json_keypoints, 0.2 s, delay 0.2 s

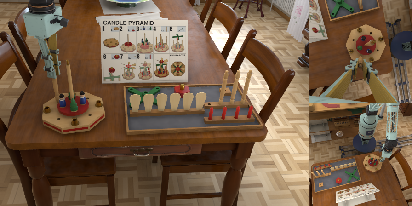R 746 -91 941, 0 -1 -100, -93 36 -1, 16. Base. Camera -358 -345 1544, 82 -11 -57, -11 -99 4
{"arm": {"points": [745.9, -89.9, 1060.6, 763.2, -97.9, 940.7, 729.6, -84.8, 940.4]}, "base": [0.0, 0.0, 0.000]}

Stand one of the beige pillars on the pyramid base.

{"arm": {"points": [746.1, -89.7, 1049.8, 759.8, -96.4, 929.9, 733.7, -86.3, 929.6]}}
